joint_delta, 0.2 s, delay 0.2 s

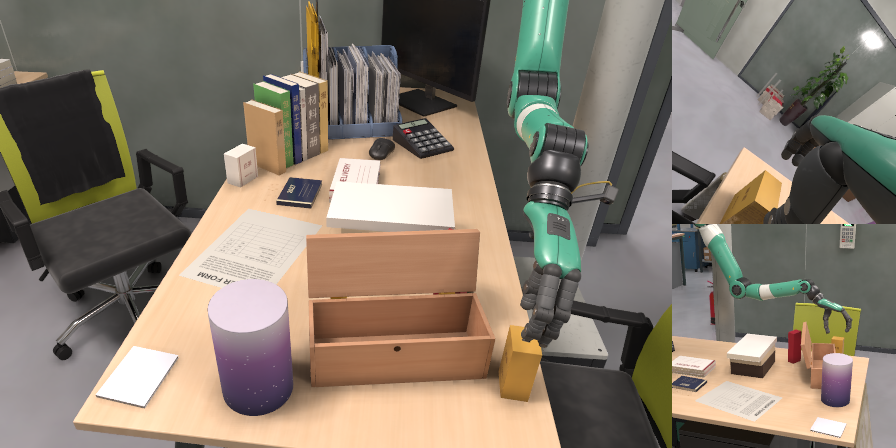R joints -83 23 80 -7 -53 -3, 184 730 887, 19 20 -96, 8 97 21, 80, tips 21 8 154, 30 108 155, 6 108 154. Camera 430 1356 1452, 8 -83 -55, -100 -10 0

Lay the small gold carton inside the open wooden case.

R502503493513504488501t500499500i500500500m500500500
